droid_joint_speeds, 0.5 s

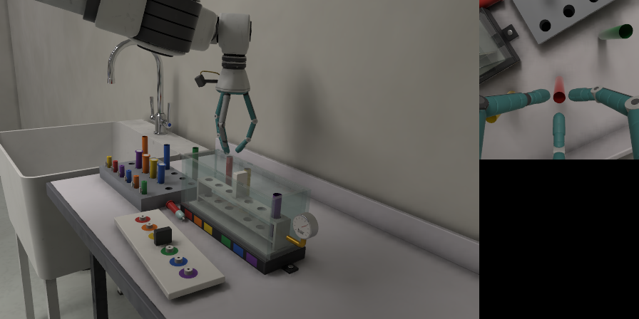R joints 72 37 -75 74 74 -90 20, 682 -287 123, 0 0 -100, 96 27 0, 27, tips 0 -19 199, 17 10 199, -17 10 199. Torso joints 484. Base. Camera -109 -895 411, 77 56 -30, 60 -80 5

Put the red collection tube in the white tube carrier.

[-0.05, -0.02, -0.01, -0.04, -0.03, 0.06, -0.02, 0.85, 0.000, 0.000, 0.000, 0.000, 0.000, 0.000, 0.000, 0.000, 0.000, 0.000, 0.000, 0.000, 0.000]
